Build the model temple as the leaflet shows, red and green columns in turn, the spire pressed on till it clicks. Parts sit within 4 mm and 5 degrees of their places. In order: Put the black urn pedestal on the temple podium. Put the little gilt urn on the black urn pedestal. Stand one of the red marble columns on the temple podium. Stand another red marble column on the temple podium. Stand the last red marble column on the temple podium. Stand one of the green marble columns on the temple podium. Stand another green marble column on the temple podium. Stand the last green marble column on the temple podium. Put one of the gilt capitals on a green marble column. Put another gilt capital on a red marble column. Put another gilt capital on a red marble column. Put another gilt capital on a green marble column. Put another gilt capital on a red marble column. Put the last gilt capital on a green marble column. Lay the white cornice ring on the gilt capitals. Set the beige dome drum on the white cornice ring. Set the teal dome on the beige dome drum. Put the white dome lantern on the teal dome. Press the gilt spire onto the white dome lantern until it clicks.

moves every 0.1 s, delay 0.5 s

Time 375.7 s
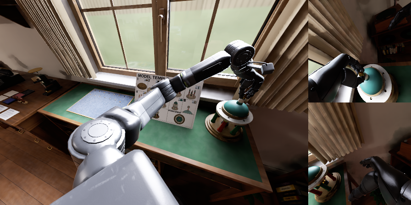C542 R650595278453560565583504556096t515488623i521606624m504606625r487607622l472604602e610574167 L601580343506599491402504483010t515467624i524443626m506442625r490457556l478458550e505571345 E554541

L498503500
L499503500
L499504500
hold
L499504500
hold
L499503500
L499501500
L499499500
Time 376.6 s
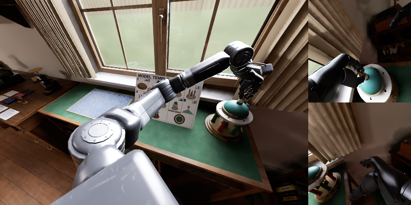C542 R650595279453560565583504556096t515488623i521606624m504606625r487607622l472604602e610574167 L601581343506599491402505483010t515467624i524443626m506442625r490457556l478458550e505571345 E554541

L499498499
L498497499
L498496500
hold
L499497500
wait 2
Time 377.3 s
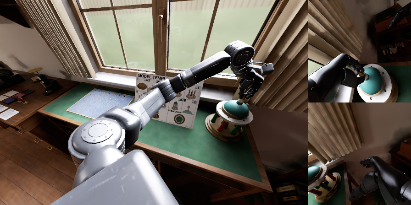C542 R650595279453560565583504556096t515488623i521606624m504606625r487607622l472604602e610574167 L601580343506599491402504483010t515467624i524443626m506442625r490457556l478458550e505571345 E554541

hold
Lt504480493i496515493
hold
hold
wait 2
L498500500
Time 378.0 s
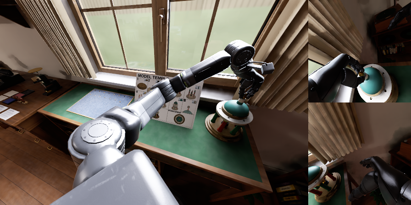C542 R650595278453560565583504556096t515488623i521606624m504606625r487607622l472604602e610573167 L601580343506599491402504483010t515467624i524443626m506442625r490457556l478458550e505571345 E554541

hold
hold
hold
L499498500t502490497i499508497m500503498
L499497500t499500500i500501500m500501500
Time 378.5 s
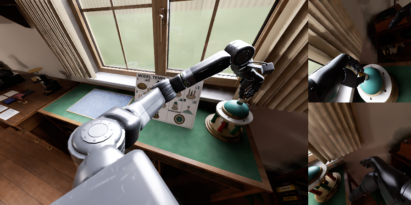C542 R650595278453560565583504556096t515488623i521606624m504606625r487607622l472604602e610573167 L601580343506599491402504483010t515468624i523443626m506442625r490457556l478458550e505571345 E554541

Lt500501500i500499500m500499500
Lt500501500i499498500m500498500
Lt500501500i499498500m500497500
L499497499t500502500i499498500m500497500
L499489499t500508499i500490499m500492500r500501504l500502503
L498479500t500512499i500486499m500487500l500501503
L493466500t500515499i500484499m500484500r500502507l501502506
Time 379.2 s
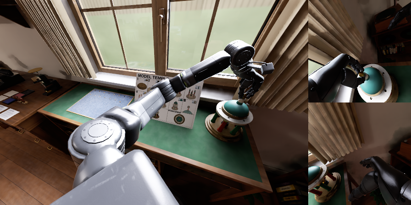C542 R650595278453560565583504556096t515488623i521606624m504606625r487607622l472604602e610574167 L601580343506599491402504483014t515470625i524441626m506441625r490457556l478458550e505571345 E554541

L485459498t500509500i500489500r500501504l501501503
L467466496
L450480494i501498500m500498500r500500502l500500502
L440492494r500500502e457507518
L438496494r500500502
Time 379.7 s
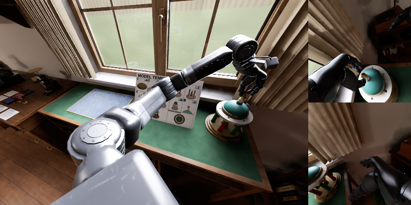C542 R650595278453560565583504556096t515488623i521606624m504606625r487607622l472604602e610574167 L600574343506599491402504483035t515479624i523429626m506430625r490458559l478459553e506568345 E554541

L438498493r500500502l500500502
L439498492
L441497493
L445497493l501501501
L456498494
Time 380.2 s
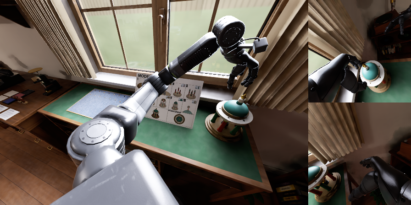C542 R650595278453560565583504556096t515488623i521606624m504606625r487607622l472604602e610573167 L580563340506599492402505483050t515486624i524421625m506421625r490459564l478460558e496565350 E554541

L469499496
L484500498
L494499499
hold
hold
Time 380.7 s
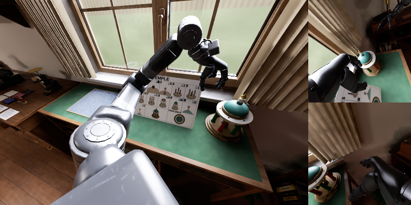C542 R650595278453560565583504556096t515488623i521606624m504606625r487607622l472604602e610574167 L551561337507599492402505483050t515486624i524421625m506421625r490459566l479461560e472568355 E554541

hold
hold
hold
hold
L500499499
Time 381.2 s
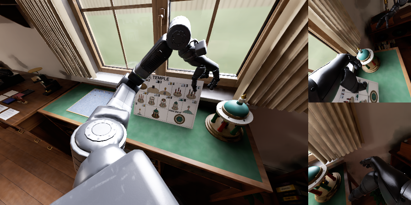C542 R650595279453560565583504556096t515488623i521606624m504606625r487607622l472604602e610574167 L546561337506599491402504483050t515486624i524421625m506421625r490459566l479461560e465568355 E554541

hold
hold
L499499499
hold
hold
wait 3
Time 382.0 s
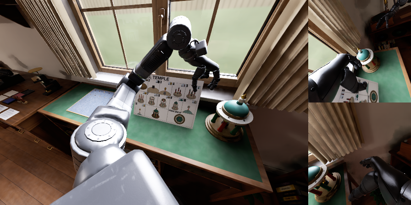C542 R650595279453560565583504556096t515488623i521606624m504606625r487607622l472604602e610574167 L546561336506599491402504483050t515486624i524421625m506421625r490459566l479461560e465568355 E554541

hold
hold
hold
hold
hold
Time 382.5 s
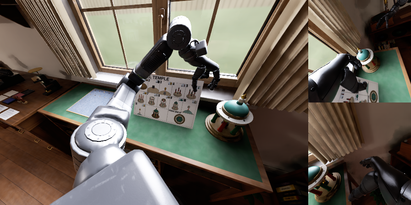C542 R650595279453560565583504556096t515488623i521606624m504606625r487607622l472604602e610574167 L546561336506599491402504483050t515486624i524421625m506421625r490459566l479461560e465568355 E554541

done
